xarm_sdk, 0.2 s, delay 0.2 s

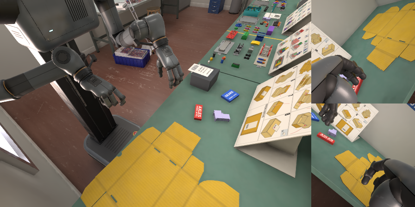R 334 -89 931, 16 0 -99, 99 0 16, 34, tips 17 12 111, 27 81 113, 6 44 75, -13 40 67. L 451 131 943, 1 -1 -100, -91 41 -1, 73, tips 17 -2 123, 28 -91 125, 6 -91 125, -17 -91 121. Base. Camera 703 -320 1347, -40 55 -73, 85 52 -6
right.set_servo_cartesian([334.1, -88.6, 930.8, 170.9, -0.2, 90.2])
right.set_gripper_position(303)
right.move_thumb(17.2, 11.8, 111.5)
right.move_index(27.0, 81.0, 113.0)
right.move_middle(5.6, 44.0, 75.1)
right.move_ring(-13.1, 40.2, 67.0)
left.set_servo_cartesian([451.4, 131.2, 942.6, -179.6, -0.2, -114.5])
left.set_gripper_position(645)
left.move_thumb(17.1, -2.1, 123.4)
left.move_index(27.6, -91.4, 124.5)
left.move_middle(5.6, -91.4, 124.6)
left.move_ring(-16.6, -91.4, 121.0)
base.move(0.0, 0.0, 0.0)

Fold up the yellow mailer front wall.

right.set_servo_cartesian([334.2, -88.1, 930.8, 171.0, -0.2, 90.2])
right.set_gripper_position(299)
right.move_thumb(17.3, 12.0, 111.9)
right.move_index(26.9, 81.5, 113.1)
right.move_middle(5.6, 43.3, 74.7)
right.move_ring(-13.1, 40.9, 66.7)
left.set_servo_cartesian([451.6, 131.3, 942.4, -179.6, -0.2, -114.5])
left.set_gripper_position(647)
left.move_thumb(17.2, -1.8, 123.4)
left.move_index(27.3, -91.5, 124.3)
left.move_middle(5.6, -91.6, 124.6)
left.move_ring(-17.0, -91.2, 121.1)
base.move(92.0, 0.0, 0.0)
